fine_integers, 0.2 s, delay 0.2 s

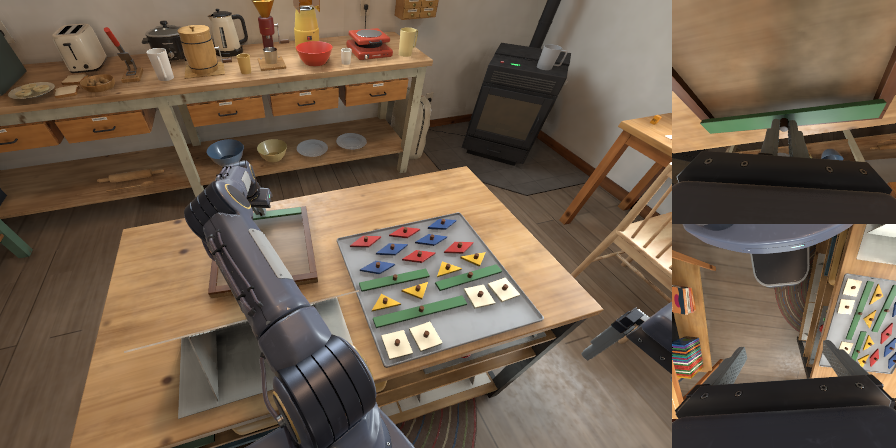R 377 3 398, 0 0 -100, 0 100 0, 110. L 151 868 68, 20 29 -93, -84 55 -1, 12. Base. Head 62 46. Camera 10 73 802, 33 61 -72, 88 -47 0
37695,316,39838,6,-31404,13,11000,15137,86818,6830,-13337,24695,2315,1197,0,0,0,10773,8020

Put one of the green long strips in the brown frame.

37670,279,39847,5,-31411,-1,11000,15062,86868,6104,-13316,24528,2073,865,-9,10,-1,10773,8020
